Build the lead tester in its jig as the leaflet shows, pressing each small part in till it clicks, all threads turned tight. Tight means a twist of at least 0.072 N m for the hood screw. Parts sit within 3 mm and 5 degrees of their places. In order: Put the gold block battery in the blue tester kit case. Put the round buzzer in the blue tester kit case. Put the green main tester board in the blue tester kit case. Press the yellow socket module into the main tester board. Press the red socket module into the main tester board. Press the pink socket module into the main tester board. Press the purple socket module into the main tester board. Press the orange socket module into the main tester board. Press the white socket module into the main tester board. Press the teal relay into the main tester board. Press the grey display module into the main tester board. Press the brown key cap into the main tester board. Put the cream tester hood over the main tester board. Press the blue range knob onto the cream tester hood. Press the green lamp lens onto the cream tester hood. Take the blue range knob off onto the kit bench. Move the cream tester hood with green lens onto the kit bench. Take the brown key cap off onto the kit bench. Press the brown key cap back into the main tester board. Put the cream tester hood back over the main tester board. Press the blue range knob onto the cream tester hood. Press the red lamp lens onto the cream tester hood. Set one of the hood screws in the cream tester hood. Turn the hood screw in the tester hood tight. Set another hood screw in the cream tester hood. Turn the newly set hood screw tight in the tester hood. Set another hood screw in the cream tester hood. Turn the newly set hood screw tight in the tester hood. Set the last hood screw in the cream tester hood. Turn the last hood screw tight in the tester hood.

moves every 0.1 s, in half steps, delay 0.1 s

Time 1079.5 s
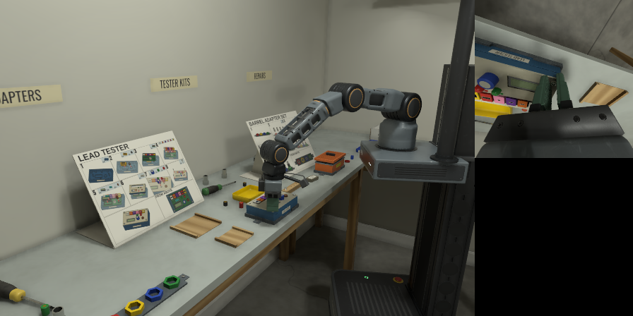C516 R529624522499600500521500402013e594535560

R500500500502380500500
R500500500502382500500
R500500500500382500500
R500500500500380500500
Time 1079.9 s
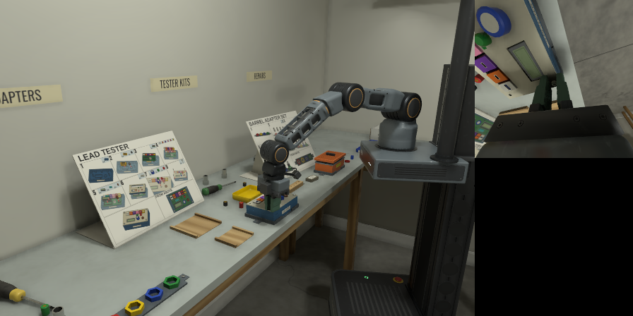C516 R529624522499600500589501454013e594534560

R500500502500380500500
R500500500502380500500
R500500500502382500500
R502500500502382500500
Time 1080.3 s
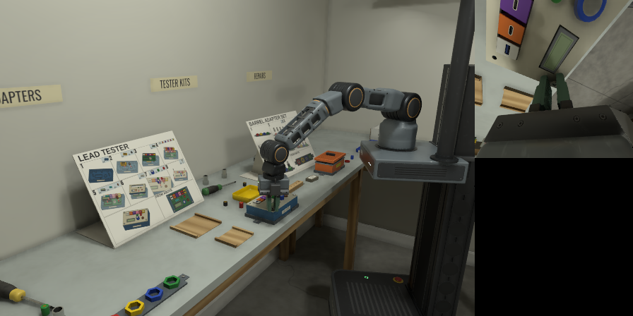C516 R529624522499600500596501529013e594535560

R500498500500380500500
R500500500500380498500
R500500500502382500487
R500500500502382500500
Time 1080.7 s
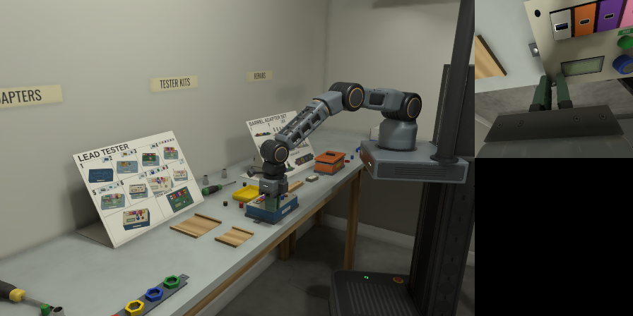C516 R529624522500600500539500592013e594535560

R500498500500388500500
R500500502500430500500
R500500502500474500500
R500500500
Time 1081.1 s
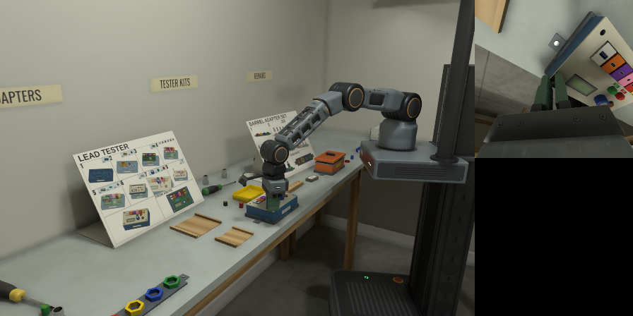C516 R529624522499600500477499597008e594534560

hold
hold
hold
R500500500500548500500
R500500500500598500500
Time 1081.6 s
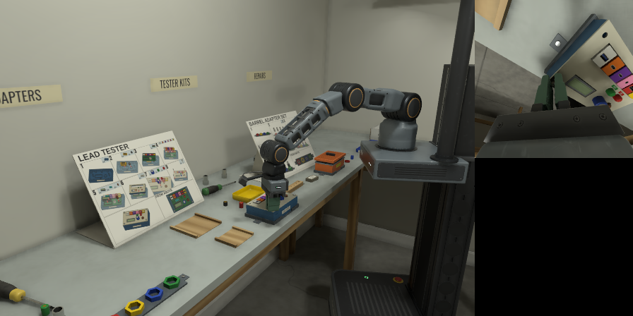C516 R529624522499600500480499598008e594535560

R500500500498618500500
R500500500498618500500
R500500500500618500500
R500500500500618500500
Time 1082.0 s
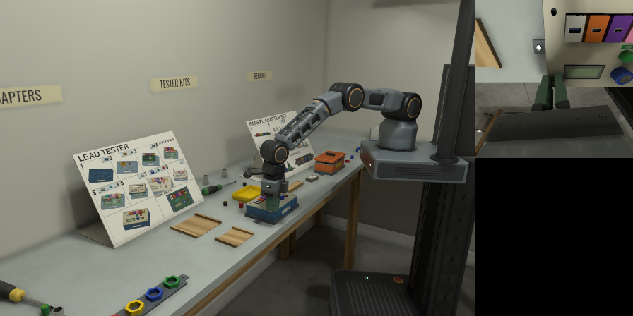C516 R529624523500600500569500572008e594535560

R500500500500620502500
R500500500500620502500
R498500500498618500500
R498500498498618500500
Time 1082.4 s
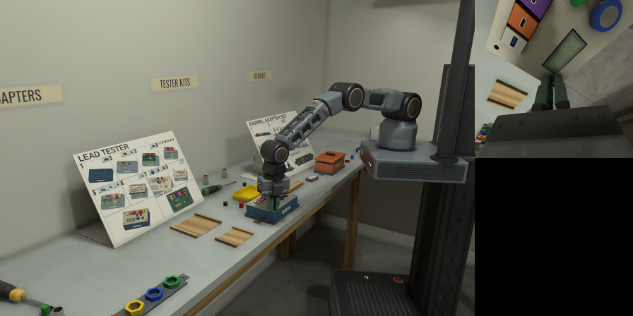C516 R529624523500600501600501493008e594535560

R498500500498620502500
R498500500500620502500
R498500500500620500500
R498500500500618500500
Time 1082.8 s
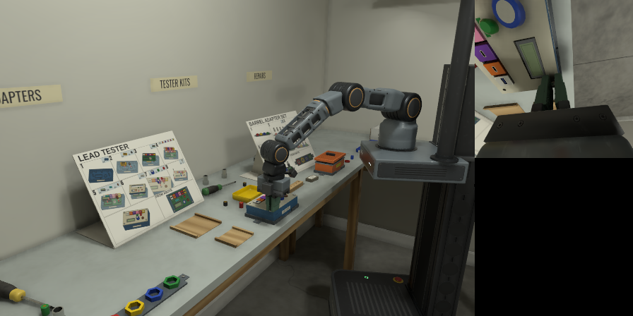C516 R530624523499600501567501426008e594535560

R498500500498618502500
R498500500498620502500
R498500500500620502500
R498500500500618500500
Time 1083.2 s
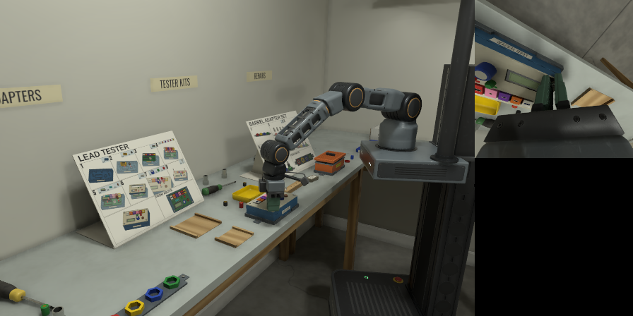C516 R530624522499600500486500401008e594534560

R498498500498618500500
R498498502498620502500
R498498502500620502500
R498498502500620502500
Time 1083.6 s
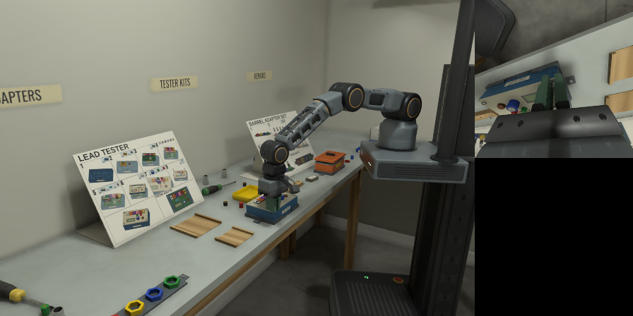C516 R529624522499600500410500457008e594535560

R498500502500618500500
R498498502500618500510
R498498502500620502505
R500498502500610502500
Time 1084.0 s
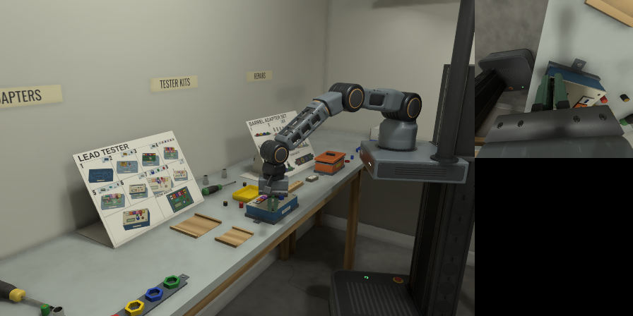C516 R529624522500600500405500531008e594535560

R500500500500470500500
hold
hold
hold
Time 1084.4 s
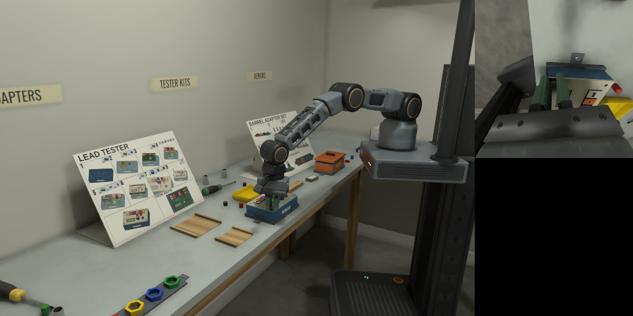C516 R529624522499600500404499529013e594535560

hold
R500500500500472500500
R500500500500448500487
R500500500500460500500
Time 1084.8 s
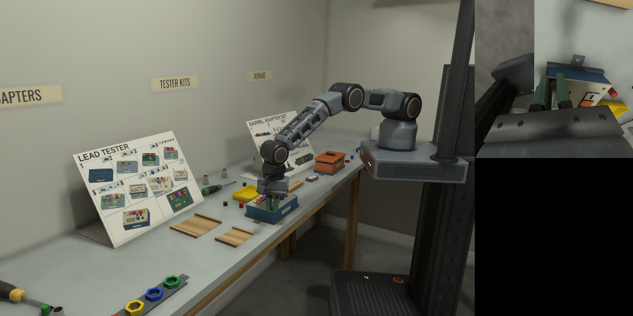C516 R529624522499600500401499516013e594535560

hold
hold
hold
hold
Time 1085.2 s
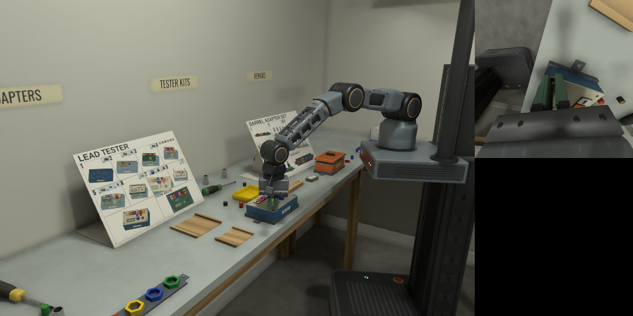C516 R529624522499600500400499505007e594535560

R500500500500504500500
R500500500500528500500
R500500500500554500500
R500500500500562500500
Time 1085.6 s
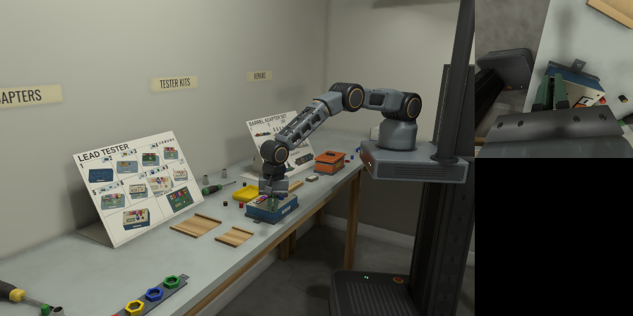C516 R529624522500600500403499524008e594535560

R500500500500556500500
R500500500500546500500
R500500500500534500500
R500500500500522500500
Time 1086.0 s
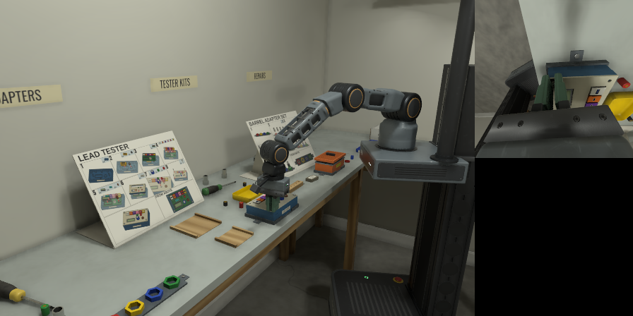C516 R529624522500600501415499553008e594535560

R500500500500514500500
hold
hold
R500500500500500500510
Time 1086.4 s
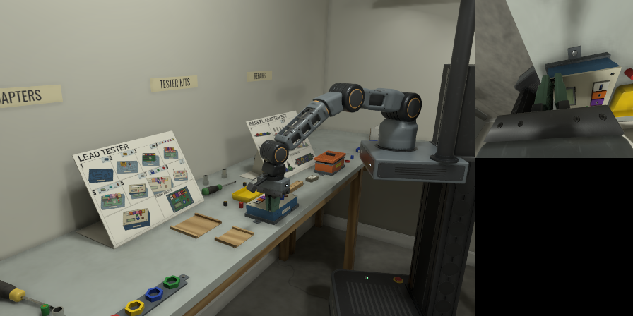C516 R529624522500600501420499560007e594535560

R500500500500500500506
hold
hold
hold
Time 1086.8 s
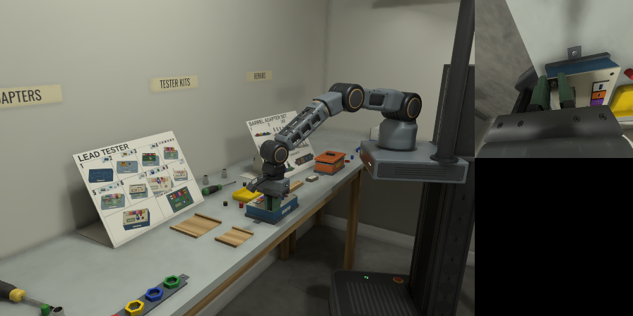C516 R529624522500600501420499560014e594535560

hold
hold
hold
R503478510
R508458527
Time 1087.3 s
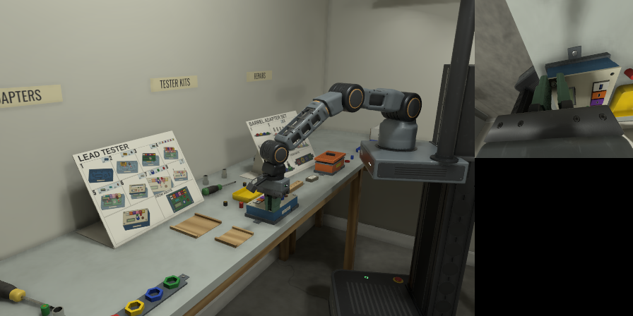C516 R530621524499600501420499560013e595533560

R516462555
R526480584
R530494599
R530500601500500500509
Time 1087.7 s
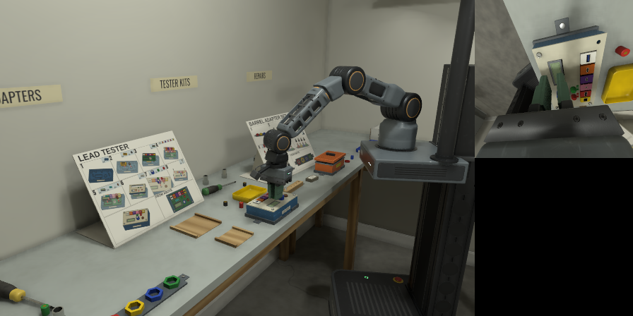C516 R534617539499600500420499560013e596517568

R530506599500498498500
R530508599
R530508599
R530506599
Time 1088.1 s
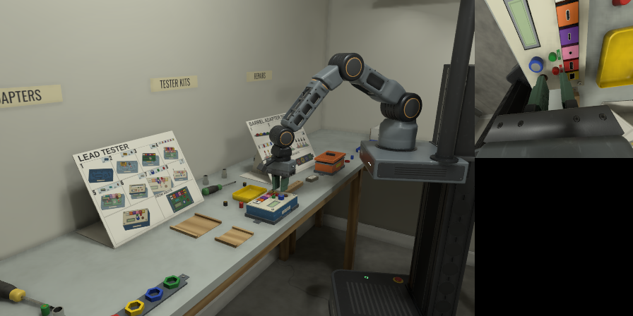C516 R541618560500600500419500559022e597508578

R531508597500498500500
R529510595
R526510582
R521512568
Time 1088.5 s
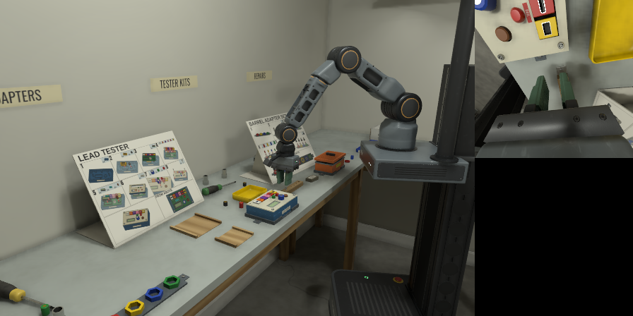C516 R547620579500600500419500559022e598503588

R513516545
R508518529
R505512512
R502504504
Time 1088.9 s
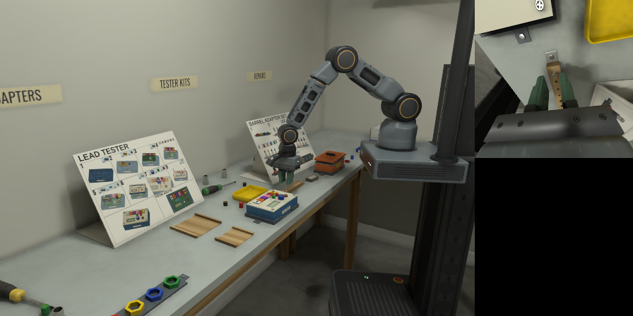C516 R550623586500600500419500559022e597504592

hold
hold
hold
R500514500
R500526498
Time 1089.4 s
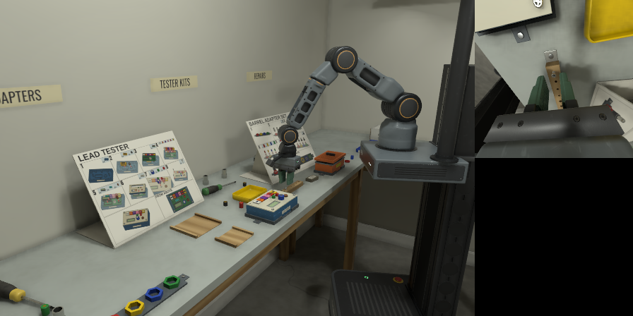C516 R550625586500600500419500559022e596505591

R500528500
R498520500
R500510500
hold
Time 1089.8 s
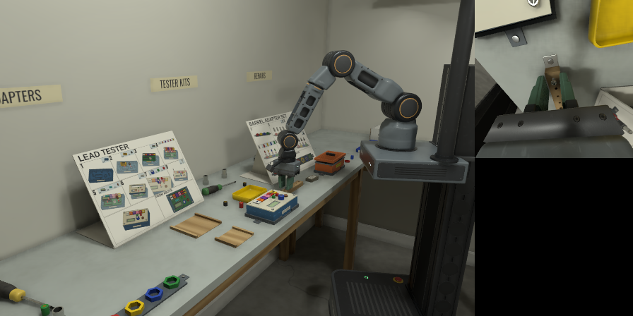C516 R549629586500600500419500559022e594508591

hold
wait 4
R500500500500498500477
hold
hold
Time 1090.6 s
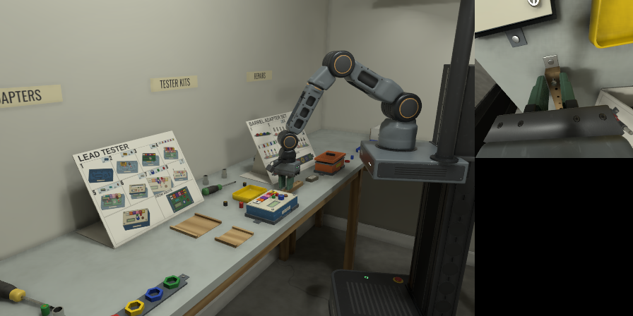C516 R549629586500600500418500558022e594508591

hold
hold
hold
hold
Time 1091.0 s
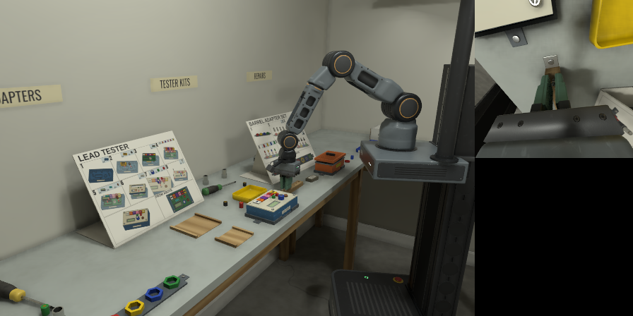C516 R549629586500600500418500558008e594508591

hold
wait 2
R500484500
R500466500
R498454498
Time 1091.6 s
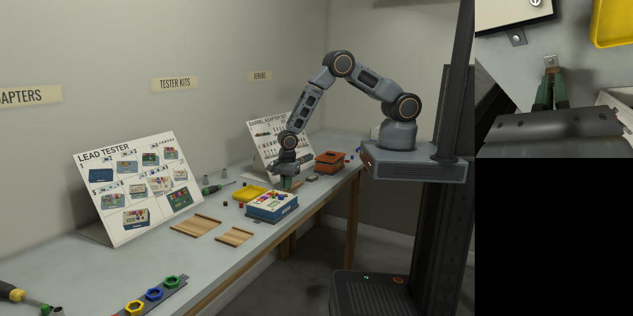C516 R549627586500600500418500558007e596505591

R495450492500498500500
R486454471500480498500
R476460450500458498500
R472472444500444500500
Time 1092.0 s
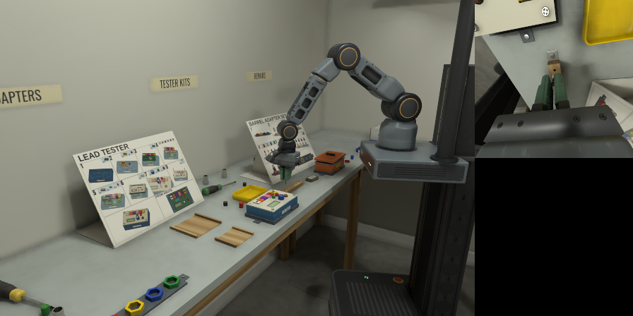C516 R547617582500600500413500549007e599501589

R474484448500438500500
R476492452500436500500
R476494452498436500500
R478494450498436500500
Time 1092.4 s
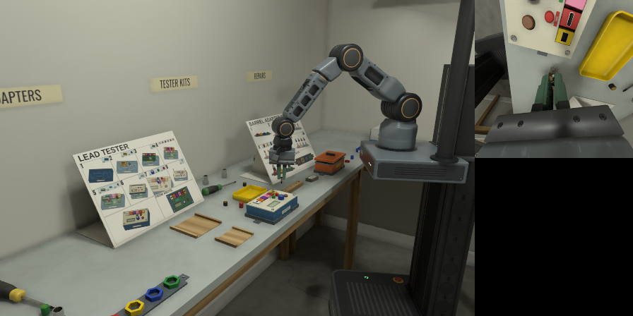C516 R541613569501600500400501500007e599503583

R476494450500436500500
R476494450500436502500
R476496452498436500500
R476496452498436500500
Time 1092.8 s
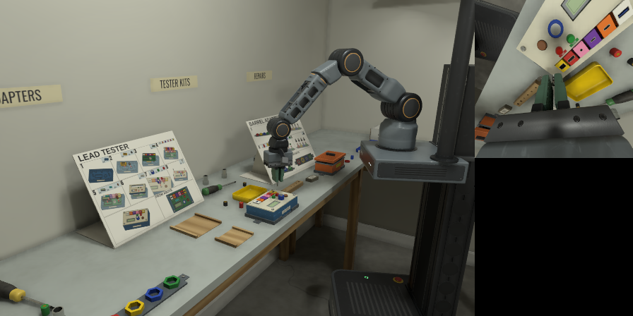C516 R536612559500600500411500454007e597508578

R476496450500436500500
R476496450500436500500
R476494452500436500500
R476496452498436500500
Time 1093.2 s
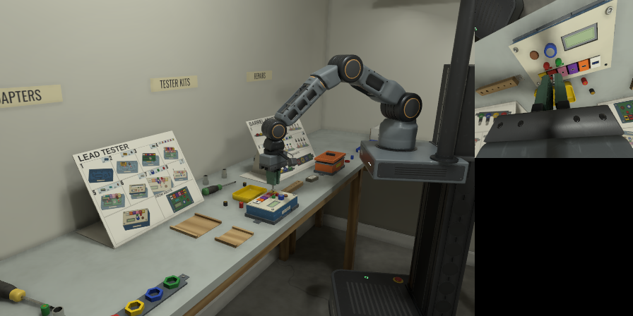C516 R531611550501600500438501422007e595514573

R478496452498436500500
R479496454500444502500
R479496458500452502500
R481496462500466500500
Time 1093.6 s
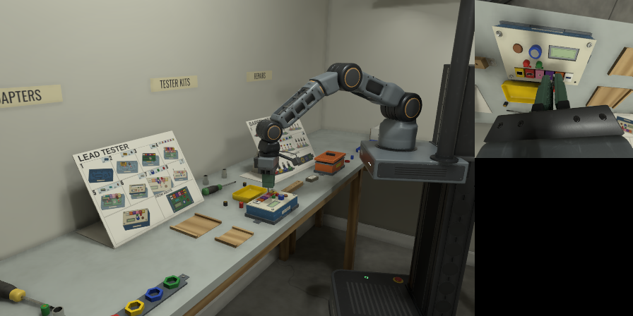C516 R526610540500600500477500403007e594521569

R484496469500482500500
R491498481500492500500
hold
hold
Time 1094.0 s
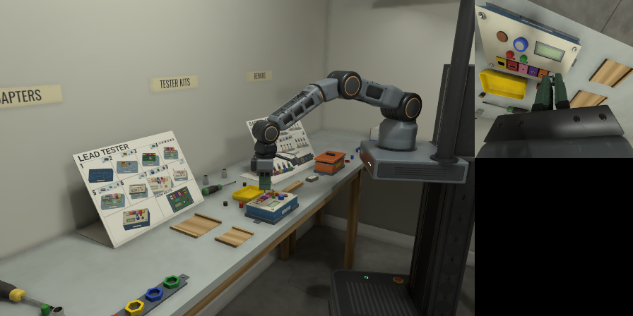C516 R524610534500600501490501400007e593526567

hold
B504500500
B516500500
B529500500
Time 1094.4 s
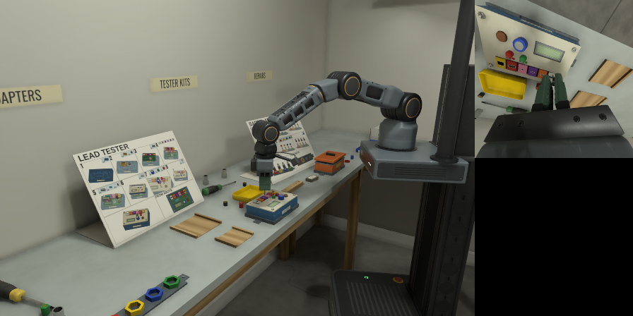C516 R523610534500600501490501401007e591525567

B533500500
R498502500 B525500500
B511500500
hold
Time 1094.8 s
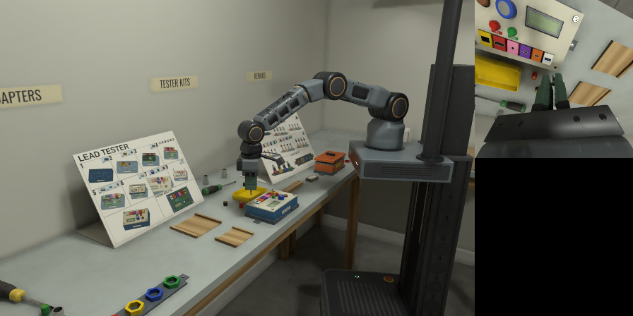C516 R510610536501600500490500401007e580526569

hold
hold
hold
hold
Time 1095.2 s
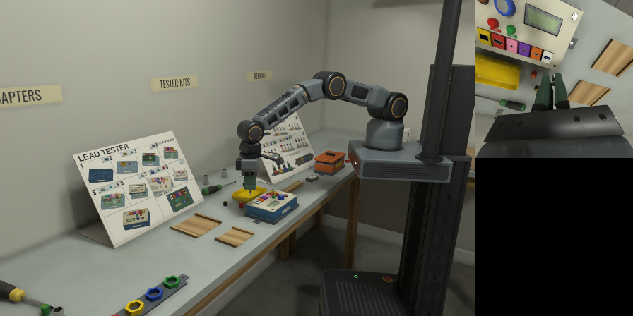C516 R511610536500600500490501401007e581526569

R500500500500482500500
R500500500500464500500
R500500500500452500500
R502500500500446500500
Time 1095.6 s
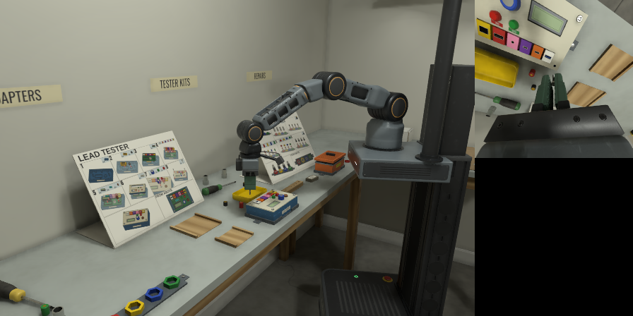C516 R511610536500600501507501400007e581526569

R500502500500442500500
R500500500500442500500
R500500500500442500500
R500500500498442500500
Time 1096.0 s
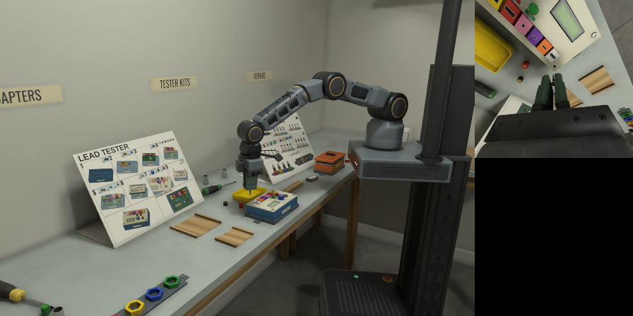C516 R511610536500600501552501415007e581525569

R500502500498440500500
R500502500500440500500
R500500500500442500500
R500500500500442500500
